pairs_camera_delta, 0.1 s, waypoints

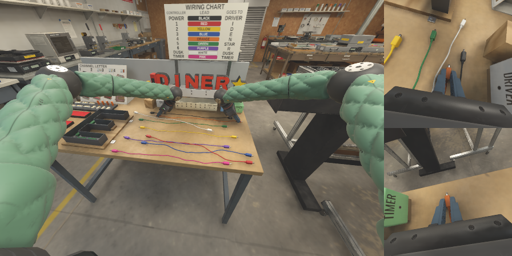R 307 -54 855, 64 65 41, -14 62 -77, 12. L -234 -96 907, -64 55 54, 12 -62 78, 12. Base. Head 8 38. Camera 1372, 0 -78 -63

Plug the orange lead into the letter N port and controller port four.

R: position x=-3 y=-17 z=-13 rotation rx=+0.1 ry=+0.0 rz=+0.1 grip=-12 | L: position x=+2 y=-16 z=-13 rotation rx=+0.0 ry=+0.4 rz=+0.3 grip=-12 | base forward=+0 left=+0 turn_left=+0.0 | head pan=+0.5 tilt=+0.0
